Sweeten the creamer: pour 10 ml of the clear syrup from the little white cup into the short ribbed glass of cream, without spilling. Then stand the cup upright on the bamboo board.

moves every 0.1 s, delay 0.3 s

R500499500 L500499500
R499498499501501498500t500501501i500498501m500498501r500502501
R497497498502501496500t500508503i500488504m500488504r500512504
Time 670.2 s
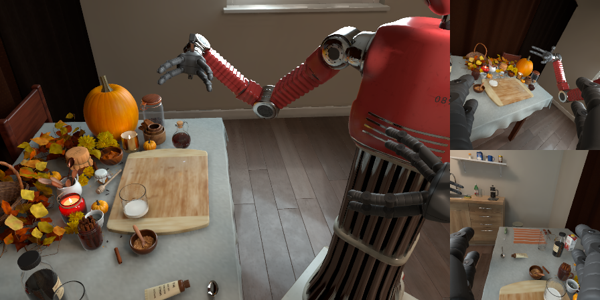C535 R470598486492507401401488507126t518426647i518574647m482574647r482426647e540642537 L566591368426507566559461571126t518574647i518426647m482426647r482574647e657645361

R495495495503502492500t500501500i500499500m500499500r500501500 L501498501
R492494493504504489500t500502500i500498500m500498500r500502500
R490493492505506486500t500509502i500486503m500486503r500514503
R488493490506506484500t500499499i500502499m500502499r500498499
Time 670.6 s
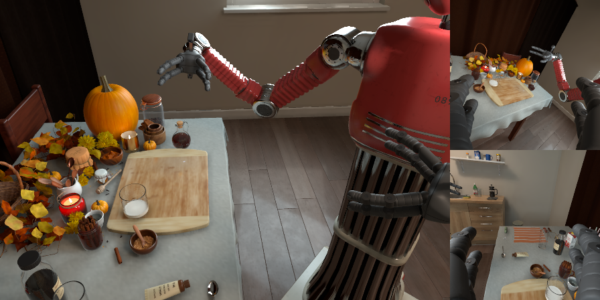C535 R469597484491510401400494508120t518431649i518567649m482567649r482433649e539641538 L566591368426507566559461571126t518574647i518426647m482426647r482574647e657645361

R487493489506507483500t500499498i500502498m500502498r500498498
R487492490505508484500t500499498i500505497m500505497r500495497
R487491490505509484500t500504499i500500498m500500498r500500498
R488492490505509484500i500498499m500498499r500502499
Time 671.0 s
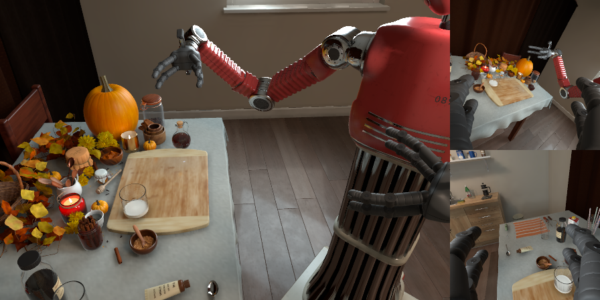C535 R463595480486521403403515517119t518431648i518566649m482566649r482434649e535635542 L566591369426507566559461571126t518574647i518426647m482426647r482574647e657645361

R487492490505509484500t500504499i500497499m500497499r500503499
R487493489505509484500t500505501i500493502m500493502r500507502
R487492489504510484500t500515502i500478503m500478503r500522503
R487492489504511485500t500499500i500499500m500499500r500501500
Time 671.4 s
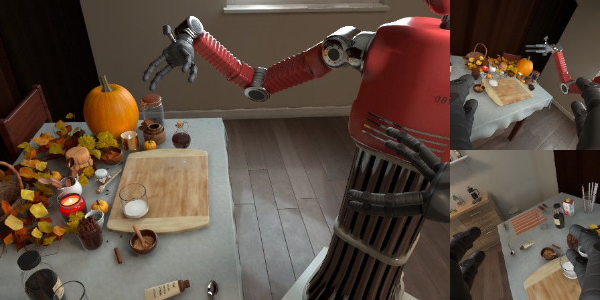C535 R457593476480532407412536531112t518436647i518564647m482564647r482436647e530626546 L566591369426507566559461571126t518574647i518426647m482426647r482574647e657645361

R488492490504511486500t500498499i500502498m500502498r500498498
R487492490504511485500t500496499i500502498m500502498r500498498
R488492489503512485500t500511501i500482500m500482500r500518500
R488492489503513486500t500502499i500501499m500501499r500499499
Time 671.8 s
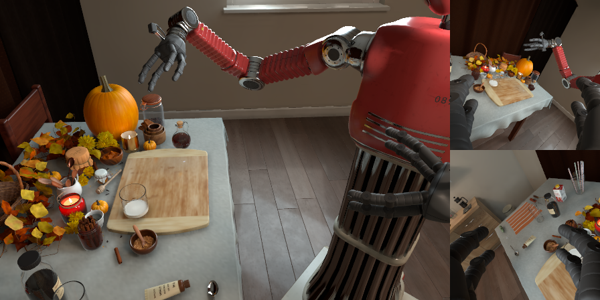C535 R452590471476543413428552546100t518440647i518557648m482557648r482443648e524616548 L566591369426507566559461571126t518574647i518426647m482426647r482574647e657645361

R488492489504513487500t500502499i500503499m500503499r500497499
R487492490503513487500t500497499i500505499m500505499r500495499
R487492490503513487500t500502500
R487492489503514487500t500505500i500494500m500494500r500506500
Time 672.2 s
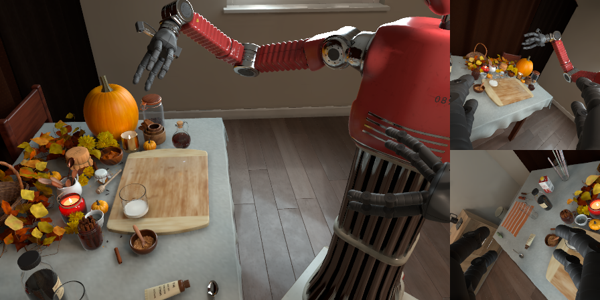C535 R446588466471554421450562560092t518445647i518553647m482553647r482447647e519603550 L566591369426507566559461571126t518574647i518426647m482426647r482574647e657645361

R488492489502514488500t500515500i500480499m500480499r500520499
R488492489502515488500t500501500i500499500m500499500r500501500
R487492489502515489500t500509500i500488500m500488500r500512500
R487492489502515489500t500499500i500505500m500505500r500495500
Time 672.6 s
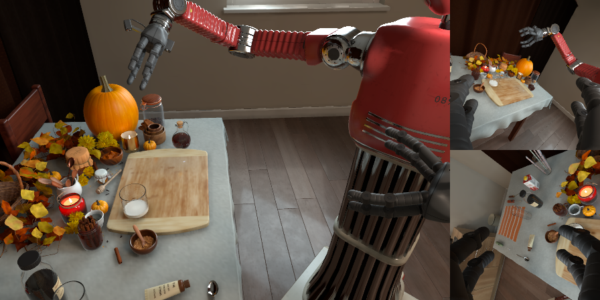C535 R440586462467563429476567570079t518451647i518546647m482546647r482454647e516586550 L566591368426507566559461571126t518574647i518426647m482426647r482574647e657645361

R487492489502515489500
R487492489502516490500t500500499i500503500m500503500r500497500
R487492489502516491500t500501500i500501500m500501500r500499500
R488492489501516491500
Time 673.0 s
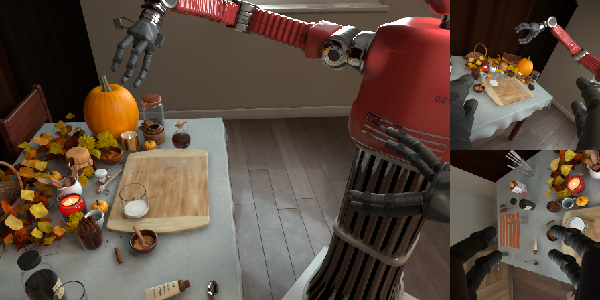C535 R434583457464571439504566575074t518454647i518544647m482544647r482456647e514562546 L566591369426507566559461571126t518574647i518426647m482426647r482574647e657645361

R488492489501517491500t500501500i500499500m500499500r500501500
R487492489501517492500t500508499i500490499m500490499r500510499
R487492489501517493500t500501500i500499500m500499500r500501500
R488492489501517493500t500502500i500497500m500497500r500503500
